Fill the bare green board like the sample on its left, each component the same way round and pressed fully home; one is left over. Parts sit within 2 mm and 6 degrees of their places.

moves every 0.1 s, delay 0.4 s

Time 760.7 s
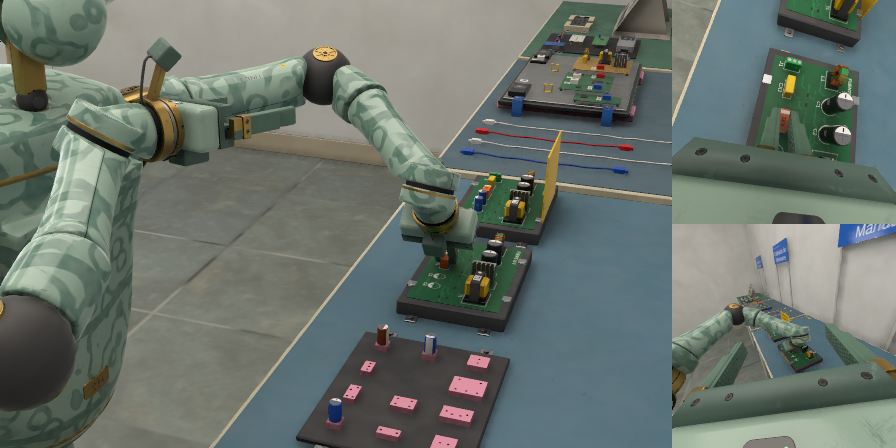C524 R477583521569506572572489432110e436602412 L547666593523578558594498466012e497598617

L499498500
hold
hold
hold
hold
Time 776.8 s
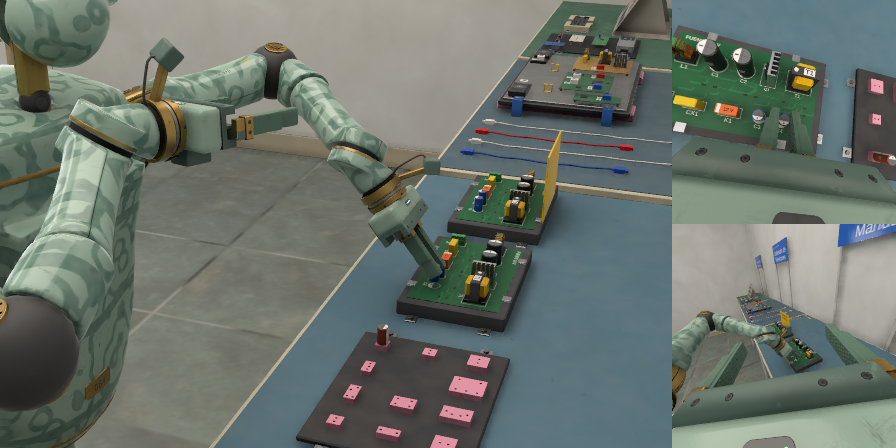C524 R477583521569506572572489432110e436602412 L541663573558578478465499406014e475603646

L499514500
hold
hold
L499510501
L499505501500500503500
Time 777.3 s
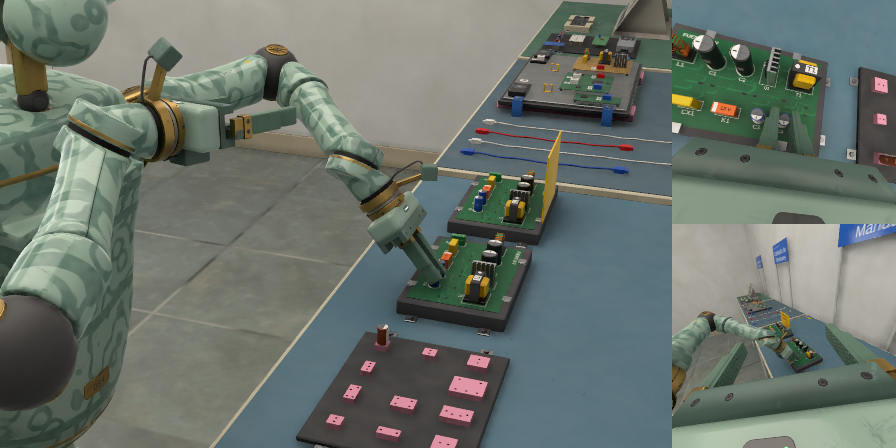C524 R477583521569506572572489432110e436602412 L541665572560577478465500406014e475604646

L499502500
L499499500
L499498500
hold
hold
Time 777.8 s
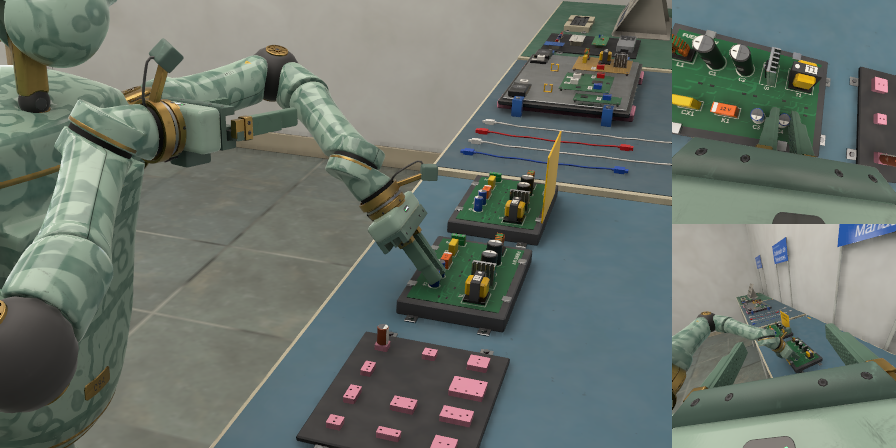C524 R477583521569506572572490432110e436602412 L541665572559577478465500406014e475604646

L499498500500500500510
L499498500500500500508
hold
hold
L499497501
L497492501
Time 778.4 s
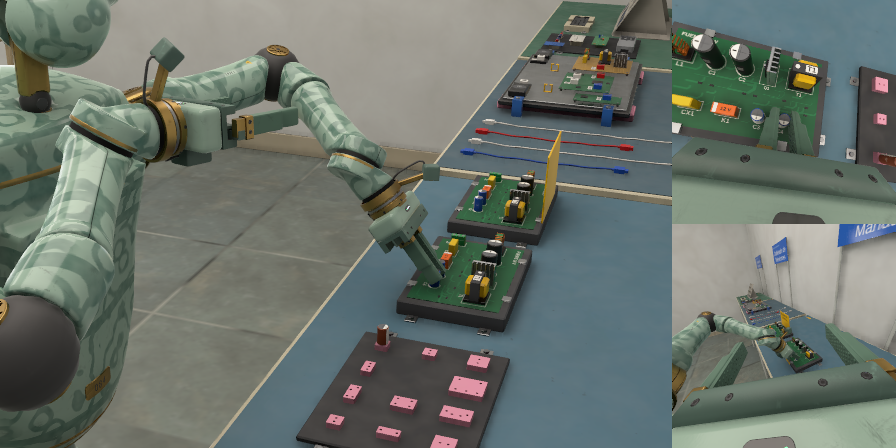C524 R477583521569506572572489432110e436602412 L541664572559578478465500406024e475604646

L494484502
L490475503
L485466505
L481460507
L480459507500500500540
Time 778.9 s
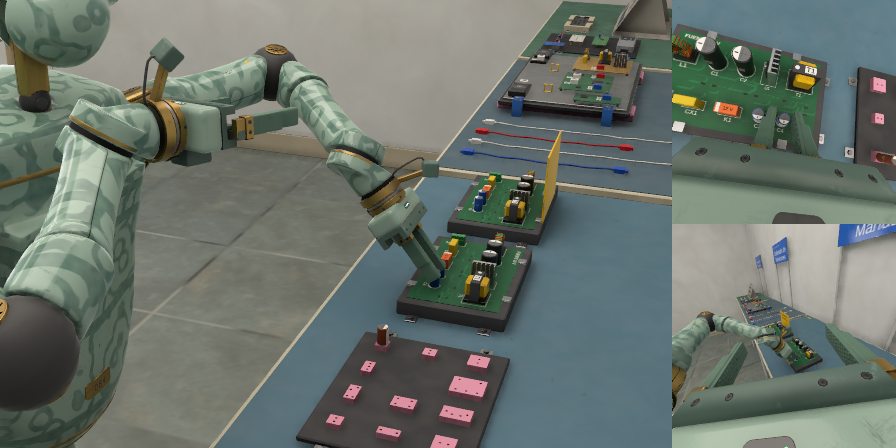C524 R477583521569506572572489432110e436602412 L541663573559578478465500406022e474604646

L481463506500500500540
L485472505500500500540
L490481504500500501540
L494489502500500501540
L498496501500500500515
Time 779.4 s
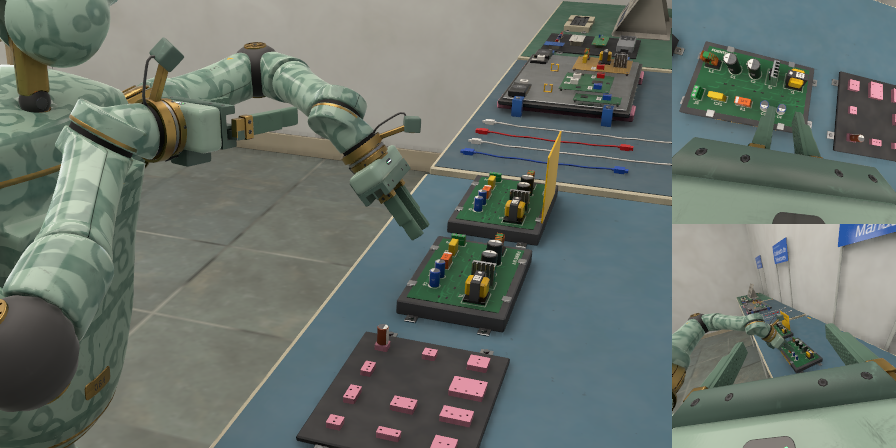C524 R477583521569506572572489432110e436602412 L533645576559578478465500406040e466604652

hold
L500500500
hold
hold
hold
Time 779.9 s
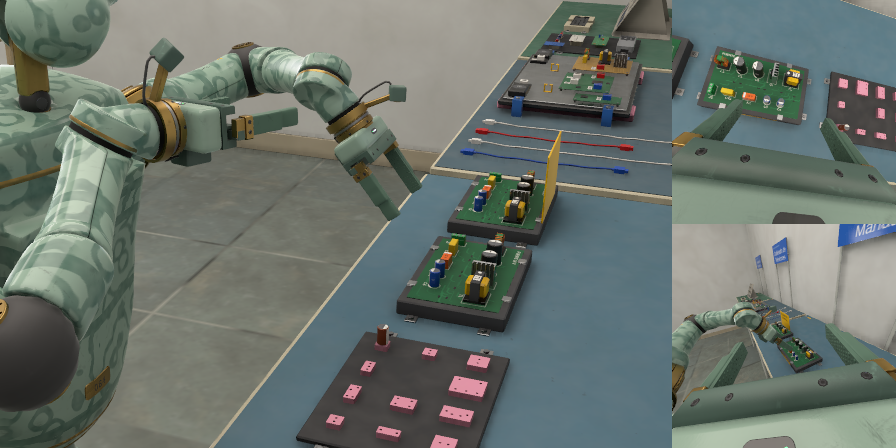C524 R477583521569506572572489432110e436602412 L528636578559578478465499406110e463605653

hold
hold
hold
hold
hold
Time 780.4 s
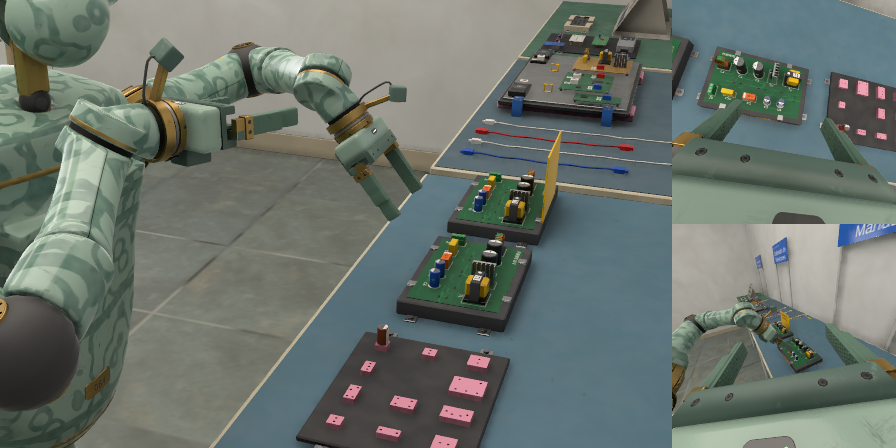C524 R477583521569506572572489432110e436602412 L528636578559578478465499406110e463605653

hold
hold
hold
hold
hold
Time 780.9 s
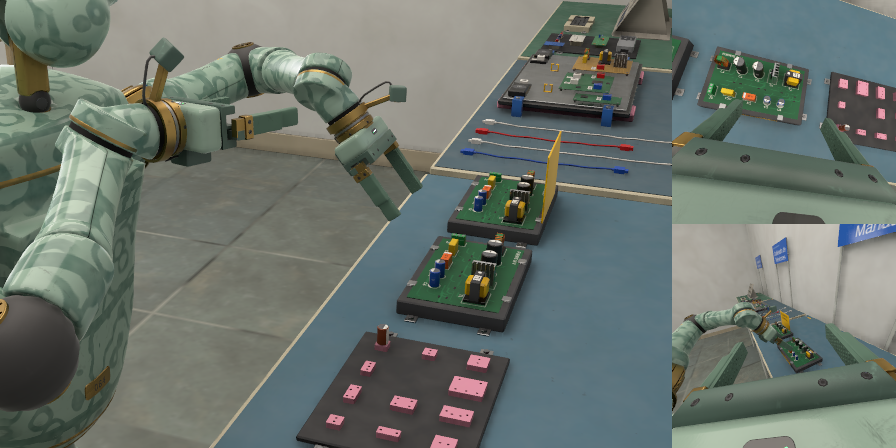C524 R477583521569506572572489432110e436602412 L528636578559578478465499406110e463605653

done
